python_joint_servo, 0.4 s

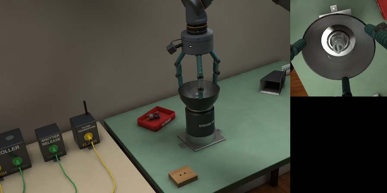R joints -77 59 50 70 -19 70 58, 533 299 1003, 1 0 -100, 85 52 1, 121. Torso joints 846. Camera -377 886 1538, 82 -35 -45, -44 -89 -10
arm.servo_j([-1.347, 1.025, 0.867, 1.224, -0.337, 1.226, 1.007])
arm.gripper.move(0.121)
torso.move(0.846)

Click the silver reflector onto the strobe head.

arm.servo_j([-1.343, 1.018, 0.920, 1.214, -0.327, 1.186, 1.025])
arm.gripper.move(0.117)
torso.move(0.845)
